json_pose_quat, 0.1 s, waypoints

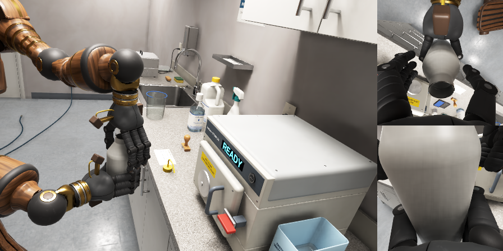R 747 109 184, 24 97 -1, 97 -24 0, 19, tips 0 -23 142, 23 13 143, 0 14 144, -23 13 144. L 739 74 252, 0 0 -100, -97 23 0, 97, tips 0 58 145, 23 -57 146, 0 -57 147, -23 -56 146. Camera 1107 -409 626, -34 85 -41, 89 43 14
{"right": {"position": [0.747, 0.109, 0.184], "rotation": [0.432, -0.561, -0.439, -0.553], "gripper": 0.019, "thumb": [0.000, -0.023, 0.142], "index": [0.023, 0.013, 0.143], "middle": [0.000, 0.014, 0.144], "ring": [-0.023, 0.013, 0.144]}, "left": {"position": [0.739, 0.074, 0.252], "rotation": [0.001, -0.619, 0.785, 0.001], "gripper": 0.097, "thumb": [0.000, 0.058, 0.145], "index": [0.023, -0.057, 0.146], "middle": [0.000, -0.057, 0.147], "ring": [-0.023, -0.056, 0.146]}}

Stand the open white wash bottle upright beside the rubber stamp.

{"right": {"position": [0.745, 0.111, 0.184], "rotation": [0.429, -0.563, -0.442, -0.551], "gripper": 0.005, "thumb": [0.000, 0.001, 0.132], "index": [0.023, 0.004, 0.141], "middle": [0.000, 0.005, 0.141], "ring": [-0.023, 0.005, 0.142]}, "left": {"position": [0.737, 0.072, 0.248], "rotation": [0.000, -0.621, 0.784, -0.002], "thumb": [0.000, 0.059, 0.145], "ring": [-0.023, -0.057, 0.146]}}
